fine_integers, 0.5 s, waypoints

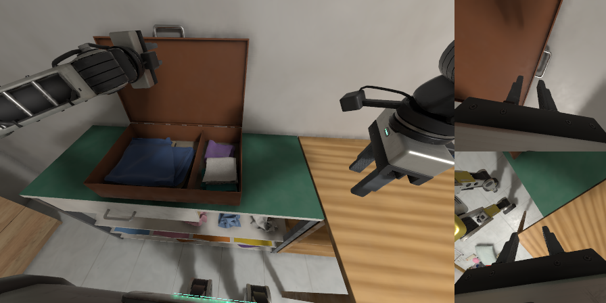R 299 -234 315, 0 0 -100, 93 -36 0, 49. L 594 255 431, 99 0 -13, 13 7 99, 30. Base. Head 5 48. Camera 118 7 568, 67 6 -74, 9 -100 0
29941,-23449,31495,-25847,-17805,37,4890,59395,25461,43051,12507,13433,10885,2958,0,0,0,860,8381

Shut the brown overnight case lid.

29945,-23442,31497,-25848,-17805,38,4890,72303,26075,47145,12733,12357,11461,2958,-8,-1,2,856,8383
